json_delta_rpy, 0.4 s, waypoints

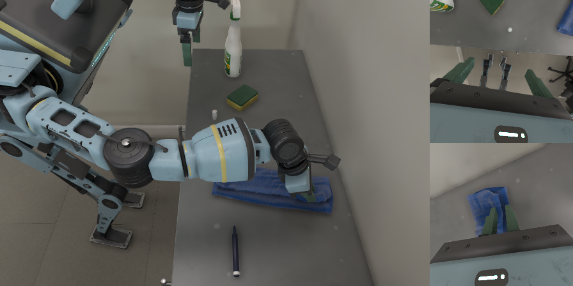R 782 -283 63, 47 3 -88, 1 -100 -3, 19. L 431 23 238, 0 0 -100, 0 -100 0, 110. Camera 614 -766 753, -10 66 -75, 99 15 1

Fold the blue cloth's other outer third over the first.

{"right": {"position": {"x": 1.1, "y": 2.4, "z": -2.4}, "rotation": {"roll": 0.0, "pitch": 0.1, "yaw": 0.0}, "grip": 0.26}, "left": {"position": {"x": 0.1, "y": -0.1, "z": -0.1}}}
